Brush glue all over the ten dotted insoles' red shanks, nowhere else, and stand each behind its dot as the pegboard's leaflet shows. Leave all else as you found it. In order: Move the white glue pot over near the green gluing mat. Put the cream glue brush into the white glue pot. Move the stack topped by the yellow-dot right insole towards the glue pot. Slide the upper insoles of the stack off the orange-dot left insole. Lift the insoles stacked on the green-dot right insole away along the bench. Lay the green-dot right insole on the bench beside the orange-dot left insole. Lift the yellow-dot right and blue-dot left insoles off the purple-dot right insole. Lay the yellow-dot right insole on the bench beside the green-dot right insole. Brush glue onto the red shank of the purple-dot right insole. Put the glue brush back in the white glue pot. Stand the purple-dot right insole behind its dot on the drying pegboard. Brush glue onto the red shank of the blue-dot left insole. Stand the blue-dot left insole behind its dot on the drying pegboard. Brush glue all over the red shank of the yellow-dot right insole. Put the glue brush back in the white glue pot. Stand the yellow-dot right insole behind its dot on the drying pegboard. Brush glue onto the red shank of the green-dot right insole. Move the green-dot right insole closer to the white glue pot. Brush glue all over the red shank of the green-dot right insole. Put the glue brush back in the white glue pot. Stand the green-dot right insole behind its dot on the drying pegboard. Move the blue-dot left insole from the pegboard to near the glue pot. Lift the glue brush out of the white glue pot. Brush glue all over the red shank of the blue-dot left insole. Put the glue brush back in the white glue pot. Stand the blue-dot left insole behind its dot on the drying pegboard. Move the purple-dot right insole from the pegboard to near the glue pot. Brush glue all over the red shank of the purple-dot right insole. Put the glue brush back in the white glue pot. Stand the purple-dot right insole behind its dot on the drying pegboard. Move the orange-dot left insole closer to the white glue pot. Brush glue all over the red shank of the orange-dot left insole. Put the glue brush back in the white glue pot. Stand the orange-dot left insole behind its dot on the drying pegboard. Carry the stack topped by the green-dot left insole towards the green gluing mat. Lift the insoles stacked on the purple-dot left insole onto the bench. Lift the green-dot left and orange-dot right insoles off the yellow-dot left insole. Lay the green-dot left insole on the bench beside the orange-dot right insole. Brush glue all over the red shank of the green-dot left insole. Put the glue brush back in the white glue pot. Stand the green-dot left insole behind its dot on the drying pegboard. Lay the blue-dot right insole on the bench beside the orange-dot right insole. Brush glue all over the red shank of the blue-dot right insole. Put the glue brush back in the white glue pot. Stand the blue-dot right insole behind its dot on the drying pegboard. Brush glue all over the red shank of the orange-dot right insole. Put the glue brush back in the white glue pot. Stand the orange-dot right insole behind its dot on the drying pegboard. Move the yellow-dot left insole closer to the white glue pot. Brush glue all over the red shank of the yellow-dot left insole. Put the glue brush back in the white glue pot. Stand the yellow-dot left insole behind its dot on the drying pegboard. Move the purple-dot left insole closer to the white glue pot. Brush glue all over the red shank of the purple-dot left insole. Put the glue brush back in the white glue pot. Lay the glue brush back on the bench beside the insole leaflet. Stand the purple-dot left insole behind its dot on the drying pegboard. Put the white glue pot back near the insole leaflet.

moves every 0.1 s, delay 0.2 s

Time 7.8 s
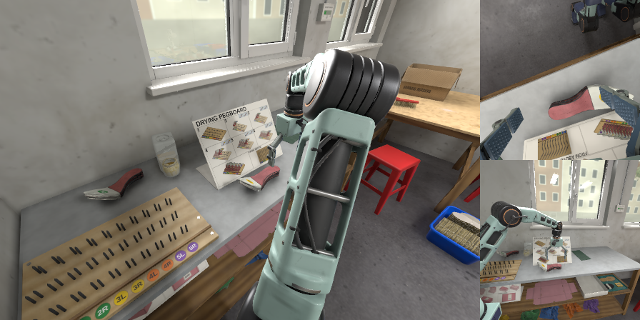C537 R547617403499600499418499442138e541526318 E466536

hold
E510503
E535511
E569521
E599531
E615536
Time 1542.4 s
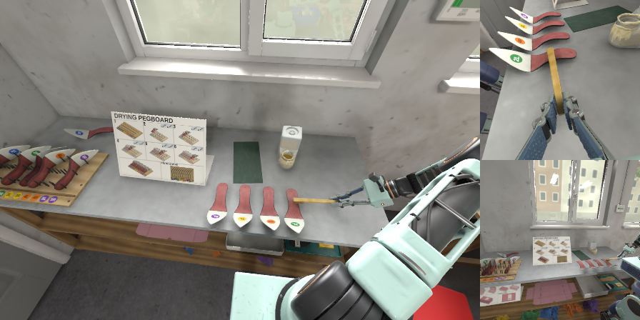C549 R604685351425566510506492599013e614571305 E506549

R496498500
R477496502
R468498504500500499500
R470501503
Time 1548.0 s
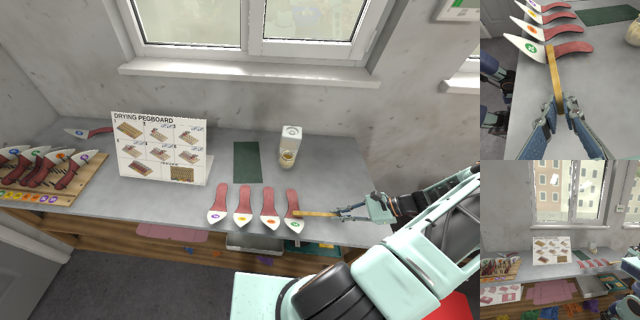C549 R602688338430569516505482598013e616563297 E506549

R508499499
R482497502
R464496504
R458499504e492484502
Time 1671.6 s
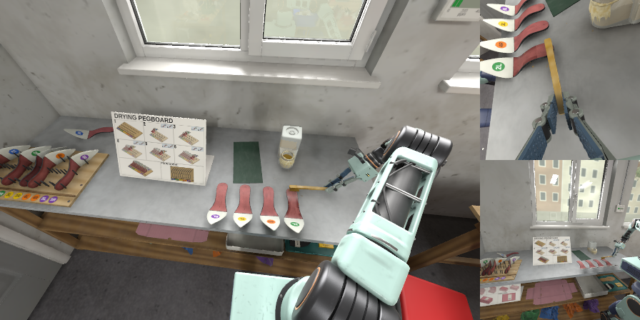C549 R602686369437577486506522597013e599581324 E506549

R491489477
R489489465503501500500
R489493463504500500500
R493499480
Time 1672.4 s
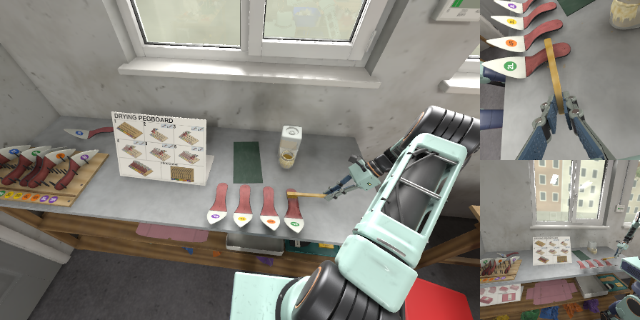C549 R597684359438578489507519598013e599566319 E506549

R512504517499500499500
R510504515
R505503514
R502503514
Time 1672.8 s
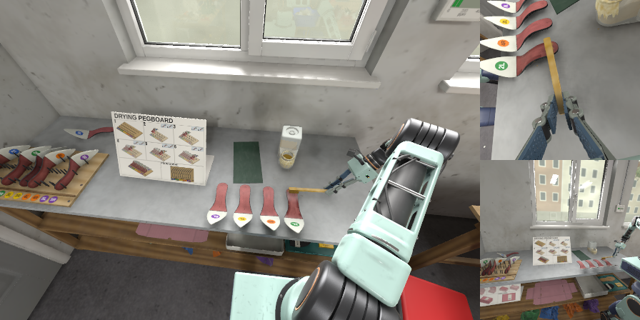C549 R601686367439578486507523597013e598576323 E506549

R501502510501500499500
R496496494
R490489476502500500500
R488488465503500500500
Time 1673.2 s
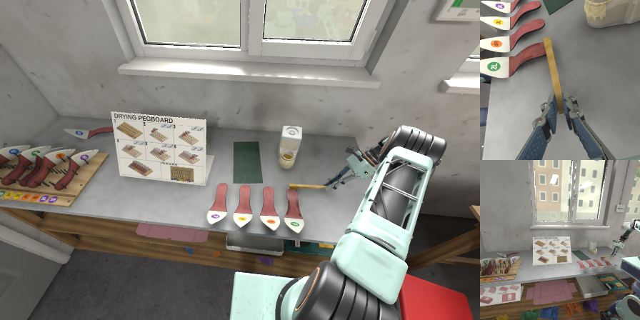C549 R602687371440579486507522597013e598582325 E506549

R489493464504500500500
R494499480501500500500
R499503501498499500500
R502505514496499500500
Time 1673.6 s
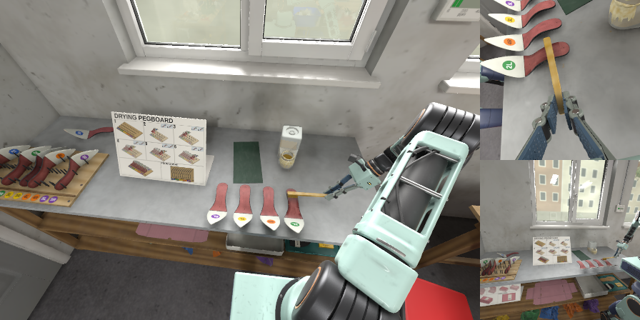C549 R598683358440580491508517598013e598564319 E506549

R503505518497500500500
R508504518498500499500
R513504517
R510504515
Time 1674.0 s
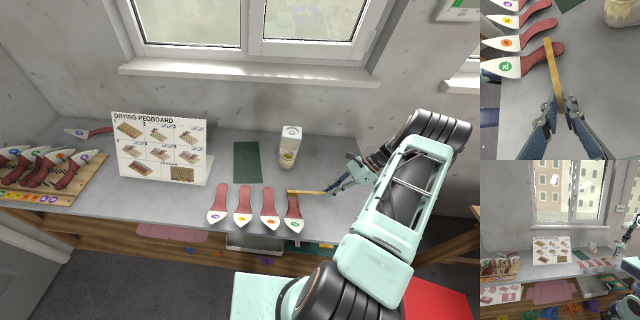C549 R599685363440579486507522597013e597570322 E506549

R505503514
R502503514
R501502510501500499500
R496496494
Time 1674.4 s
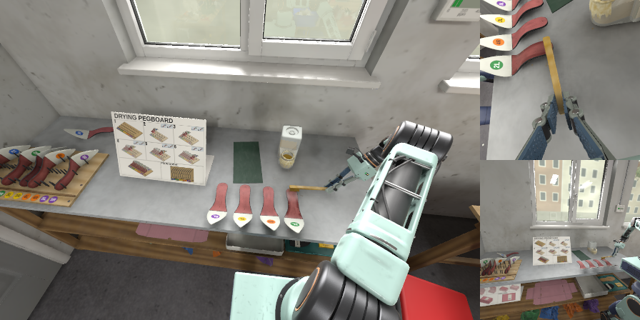C549 R602686370441579486507522597013e598578324 E506549

R491489477
R488489465503500500500
R488493464504500500500
R494499481501500500500
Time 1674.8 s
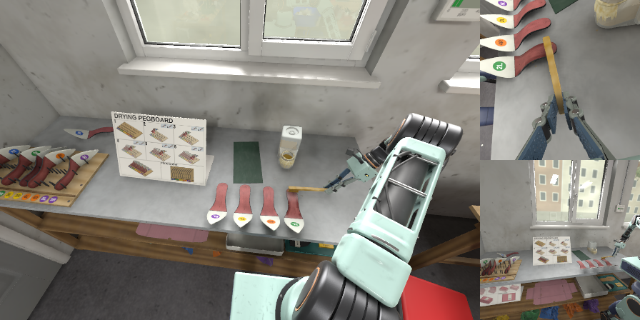C549 R600684365442580488507520598013e597573323 E506549

R499503501497499500500
R502506513496499500500
R504505518497500499500
R508504518
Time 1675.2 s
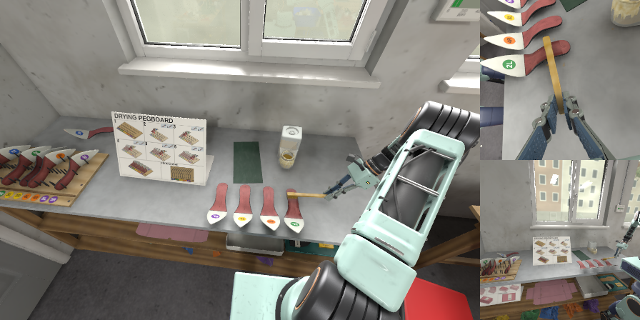C549 R598684359442580488507520598013e597564320 E506549

R512503517499500499500
R510503515
R505503514
R502503514
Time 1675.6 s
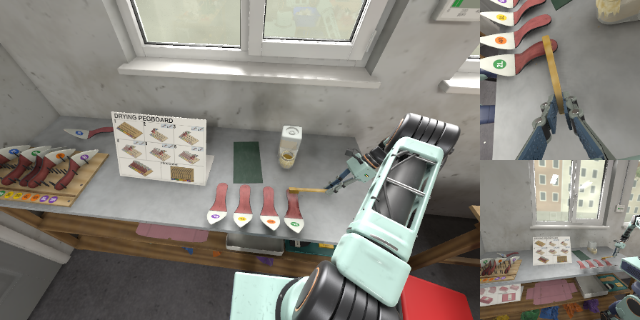C549 R601685367443581485507523597013e596573324 E506549

R501503510501500499500
R496496494
R491489476501500500500
R489488465503500500500
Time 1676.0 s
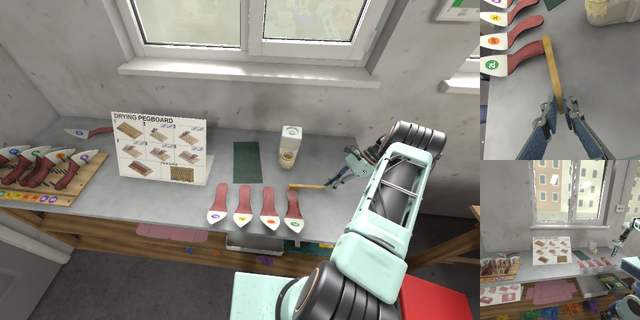C549 R602687371443581485507522597013e596579325 E506549

R489493464504500500500
R493499481
R498503501498499500500
R502505515496499500500
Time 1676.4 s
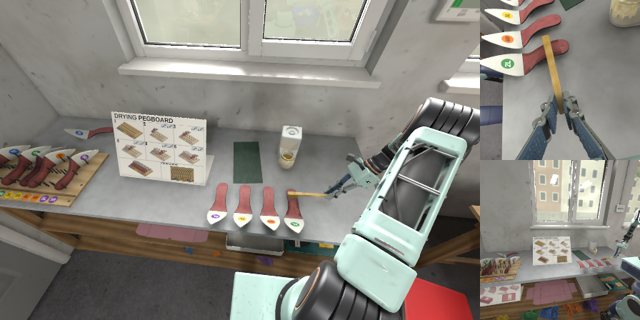C549 R598683357444582490508517598013e596562320 E506549

R503505518497500500500
R508504518498500499500
R513504517
R511504515
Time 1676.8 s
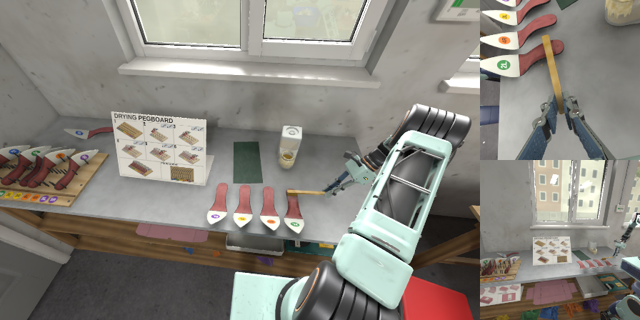C549 R598684362444581486507521597013e595567323 E506549

R505504513
R501503512
R501502511
R501499506
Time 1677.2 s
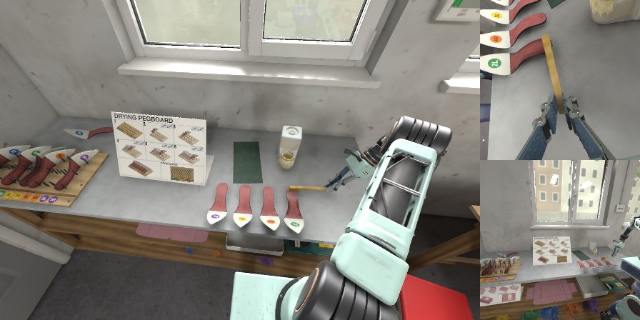C549 R602686370444582485507522597013e596576325 E506549

R500497501501500499500
R499497499
R500498500500500500500
hold
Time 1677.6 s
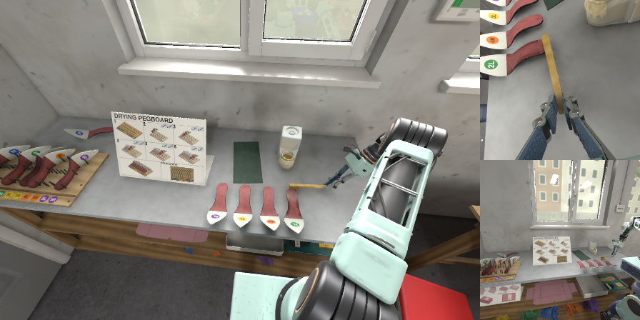C549 R602686372445582486507521597013e595577326 E506549

hold
R499501493500500501500
R496501487500500502500
R488501491
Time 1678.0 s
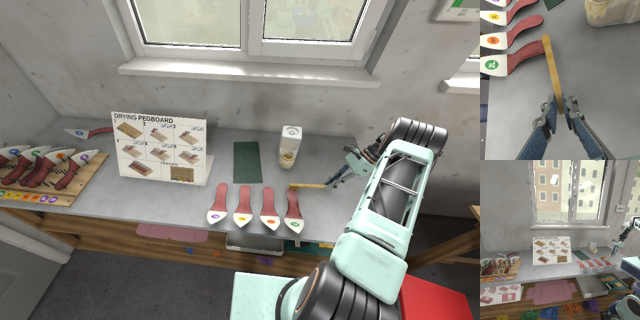C549 R602685371445582486507522597013e595577326 E506549

R482501498
R487501501
R498502501
R511501499500500500500
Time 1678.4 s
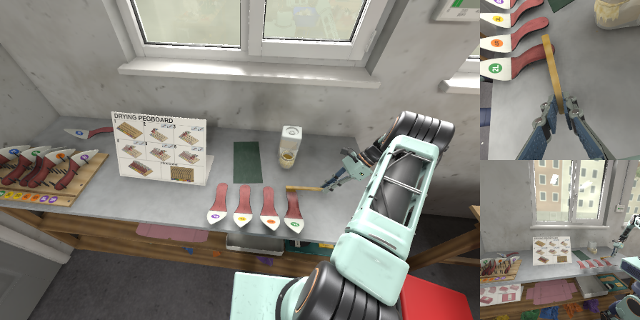C549 R597686368444581486507522597013e595573325 E506549

R519501498
R522501497500500499500
R520500498
R504498499
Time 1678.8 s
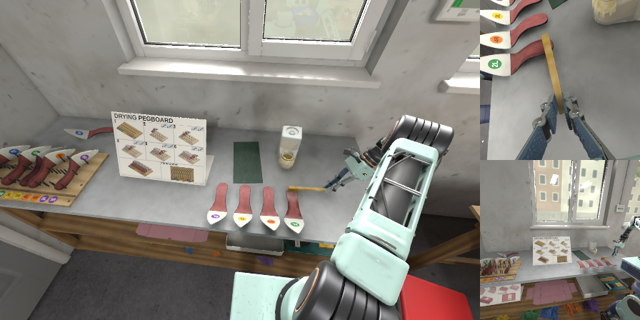C549 R602686368444581485506522597013e596575325 E506549

R486496501
R476497503
R476501503
R487503502
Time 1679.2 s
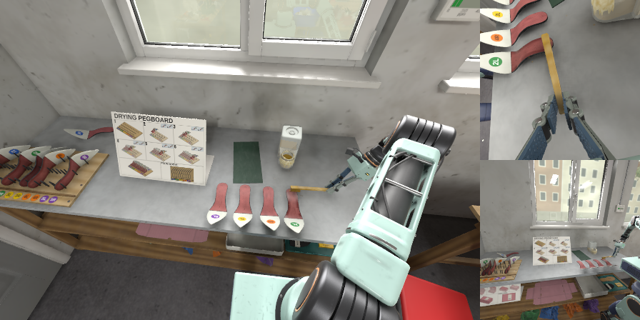C549 R601686368445582486507522597013e596575324 E506549

R499502500500500500500
R511501498
R519500498500500499500
R523500498
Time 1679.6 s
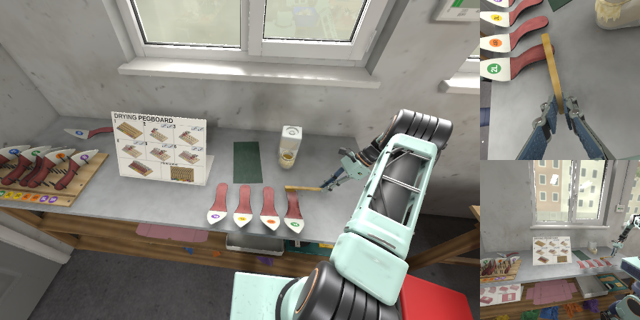C549 R597686368445582485507522597013e593572326 E506549

R520500498
R504498499
R485497501
R475498503
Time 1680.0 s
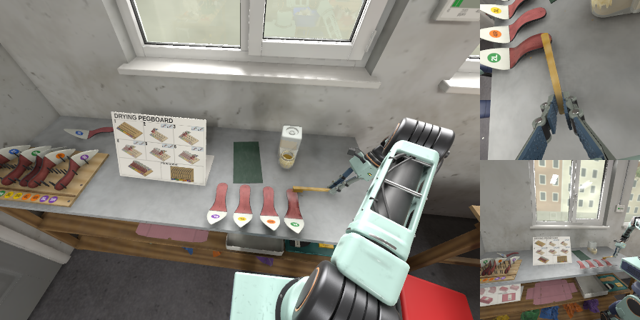C549 R606686368446583485507522597013e597576324 E506549

R477500503
R488502502500500499500
R499502500
R510501498
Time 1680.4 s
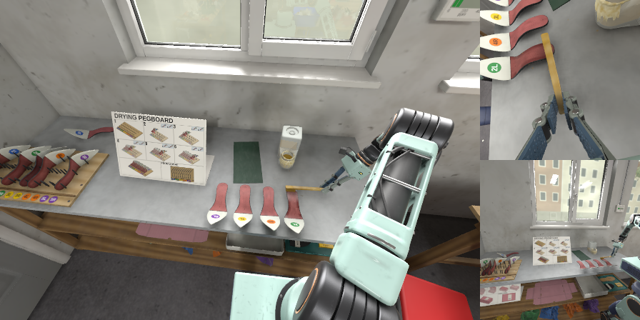C549 R597686368446583485507522597013e593571326 E506549

R519501498
R523500498500500499500
R520500498
R503498500
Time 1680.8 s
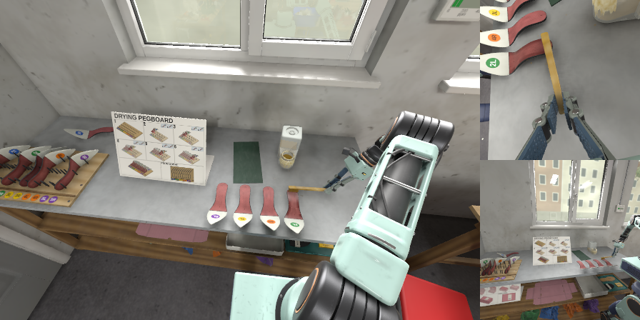C549 R602686368447583485507521597013e594573325 E506549

R485496502
R476498503
R477501502
R488502501
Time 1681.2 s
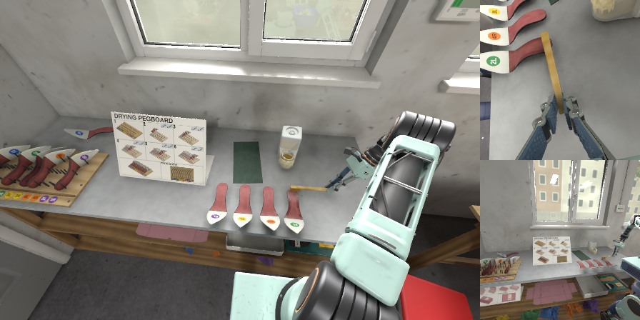C549 R601685368447584486507521597013e595573325 E506549

R499502500500499500500
R510501499
R518501498499500499500
R523500497
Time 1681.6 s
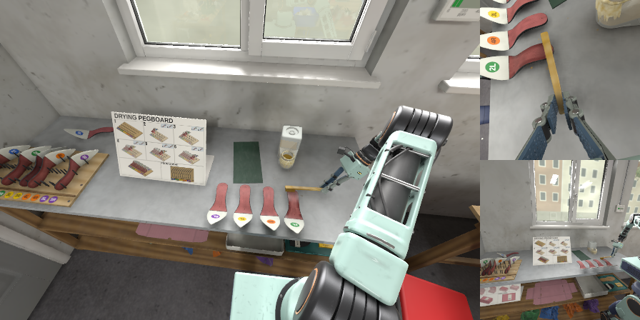C549 R597686368448584485506521598013e592570326 E506549

R520500498
R503498500
R485497502
R476497503
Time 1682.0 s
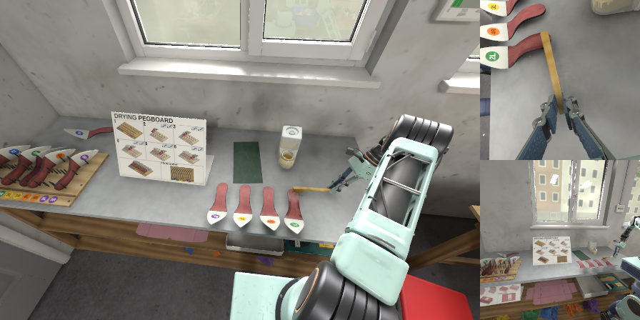C549 R605686368448584485507522597013e595575325 E506549

R477500502
R488502501
R499503500500500500500
R511501499500500499500
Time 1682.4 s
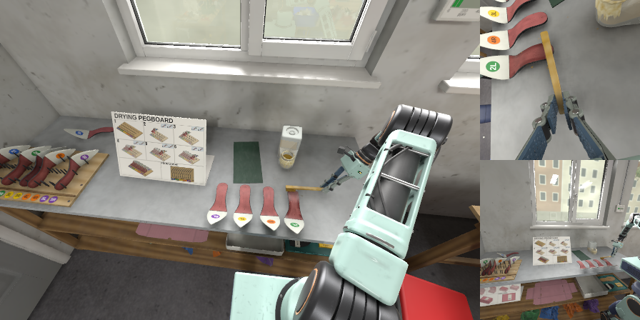C549 R597686368449584485507522597013e592569326 E506549

R519500498
R521500498
R518501498
R511500499500500499500
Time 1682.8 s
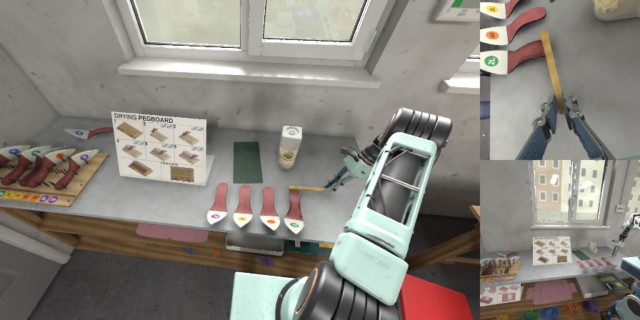C549 R602686368449585484507522597013e593571326 E506549

hold
hold
R500500500
R500500498
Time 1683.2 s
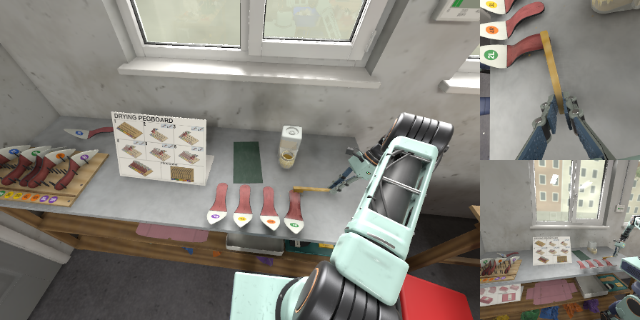C549 R606686368450585485507522597013e595574325 E506549

R497499491500505500500
R493497484500509500500
R486497489501507500500
R481500499
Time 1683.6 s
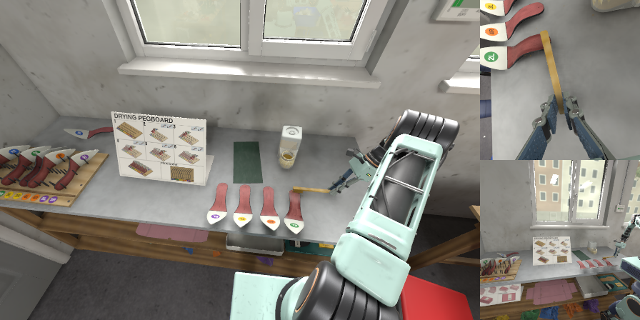C549 R605686365449585487512522597013e595571324 E506549

R487502503499500500500
R499502501
R511501497500500500500
R519501496
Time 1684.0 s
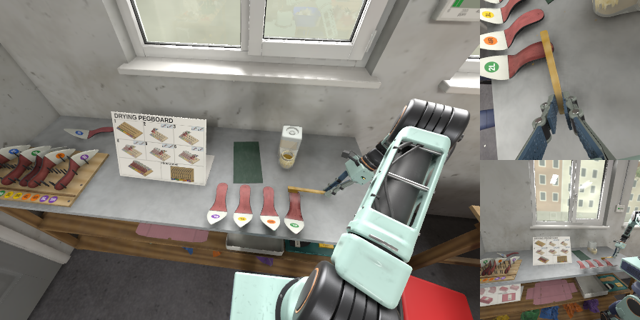C549 R600686364449585489516522596013e593565323 E506549

R522500496500500499500
R519500496
R503498499
R486497503
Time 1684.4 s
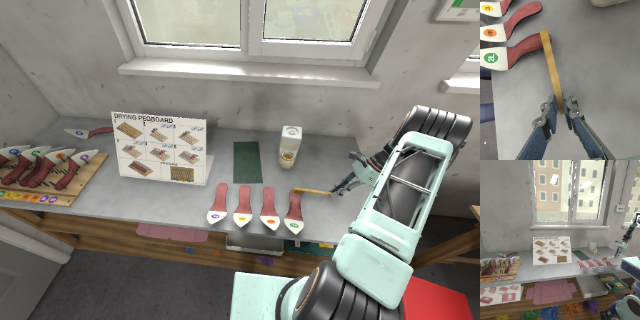C549 R607686362450586489516522596013e596567322 E506549

R477498505
R477500505
R488502503
R499502500500500500500
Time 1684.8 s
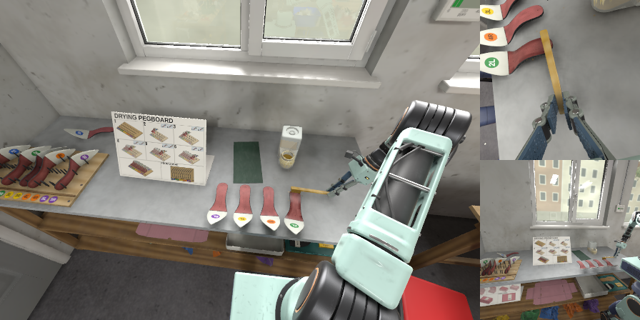C549 R602685363450586489516521596013e594565323 E506549

R511501497
R518500496500500499500
R522500496
R520500496
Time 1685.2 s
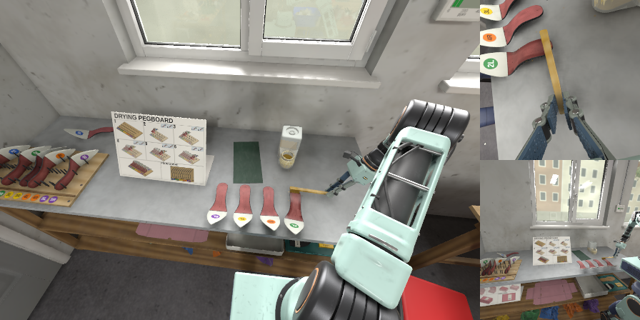C549 R603686363451586489517522596013e593565323 E506549

R504498499
R485497503
R476498505
R478500505
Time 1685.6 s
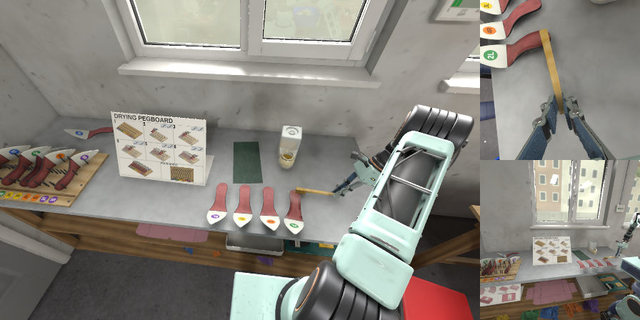C549 R607686362451586489517521596013e596567322 E506549

R488502503500499500500
R499502500
R510501498500500499500
R518501496
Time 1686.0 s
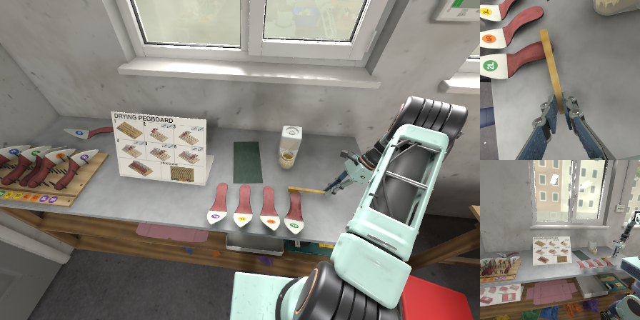C549 R600686364452587489516521596013e592564324 E506549

R522501495
R520500496
R504498500
R486496503499500499500
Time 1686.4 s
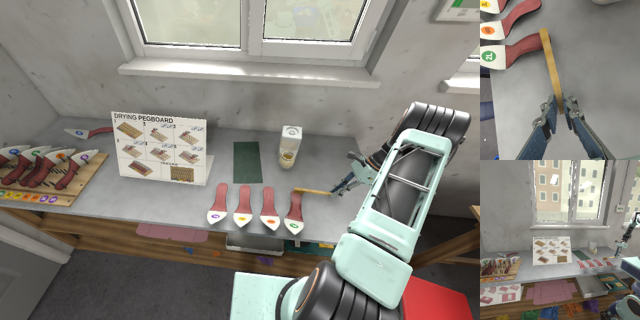C549 R607686362452587489516521596013e594566323 E506549

R476498505
R477500505
R488502502
R499502500
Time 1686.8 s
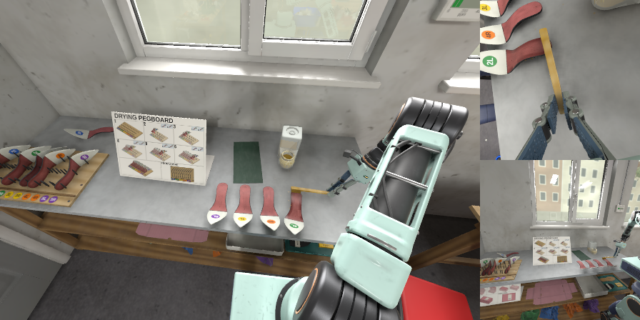C549 R603685363453588488516522596013e592564324 E506549

R510502498500500500500
R518501497
R522500497500500499500
R520500496
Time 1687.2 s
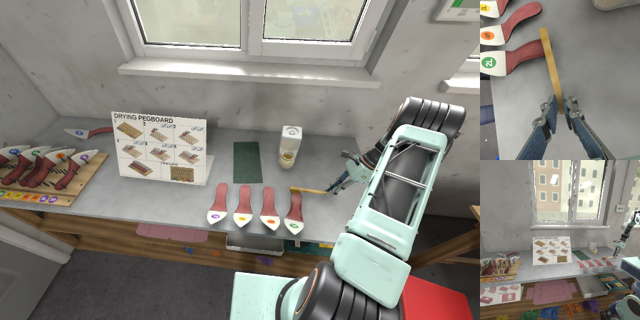C549 R602686363453588488516522596013e591564324 E506549

R504493484503500499500
R487486470507500498500
R481487464516500497500e504444462
R482495465524499496500e517452447
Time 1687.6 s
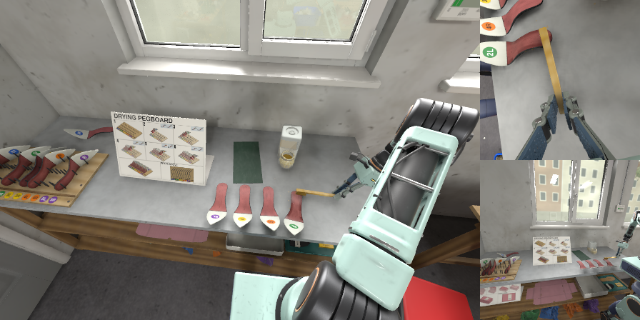C549 R608685360454588489517520596013e594563321 E506549

R488499472521499497500
R494499486510500499500
R498500497502500500500
hold
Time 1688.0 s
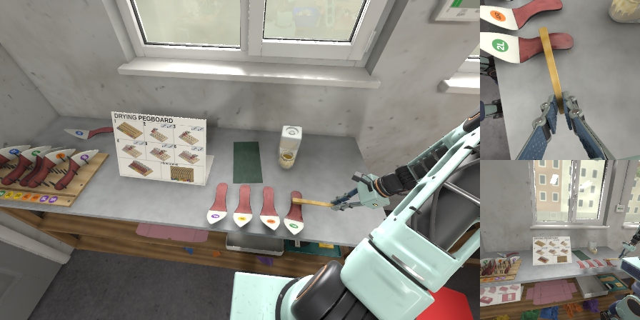C549 R601682345460590517517489598013e599542303 E506549

hold
R505505479507503498500e514497477
R510510457515506497500e531496447
R510509452517506497500e534500437
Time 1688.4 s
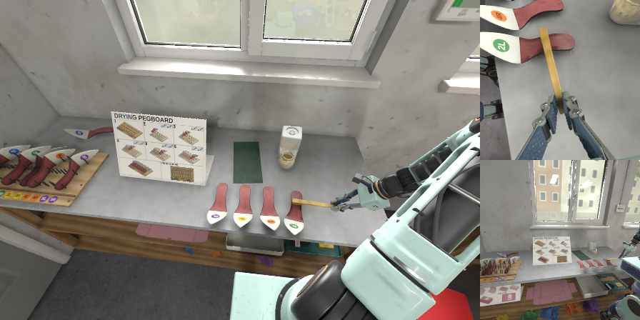C549 R601682344460590518517487598013e600542301 E506549

R498506474510503498500e519502461
R486504496502501499500
R490503503
R500502500
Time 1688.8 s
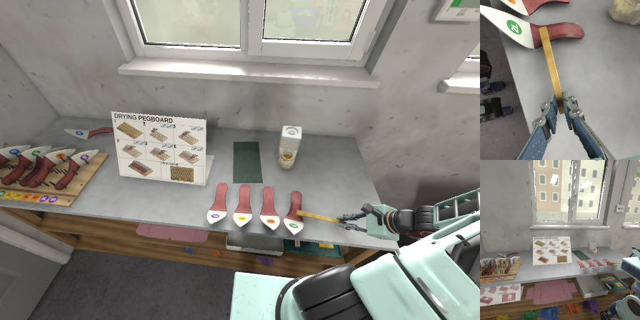C549 R603685330465586538523469592013e611541281 E506549

R510501497500500500500
R515500496500500499500
R518500495
R515500496
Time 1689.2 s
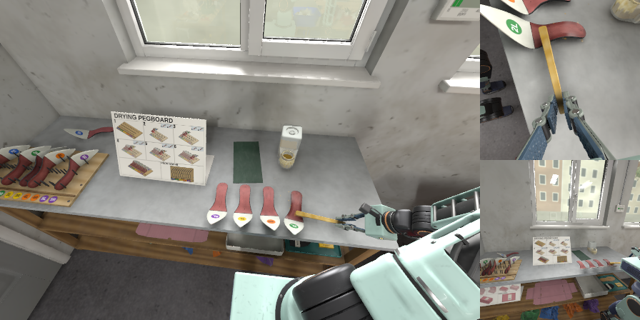C549 R603686329466586537523470593013e611541281 E506549

R502498500
R487497504500501499500
R480498505
R482500505
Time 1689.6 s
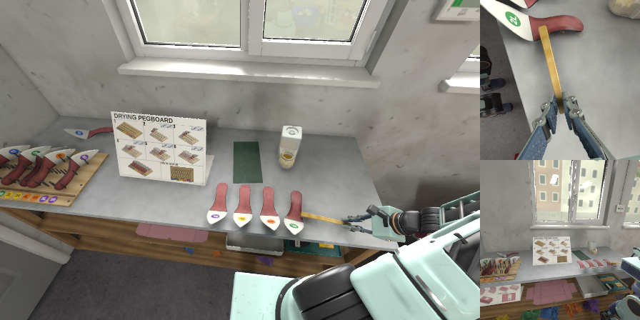C549 R606685328466587537523469592013e611542281 E506549

R491502503
R500503500
R510502497500500500500
R516500495499500499500
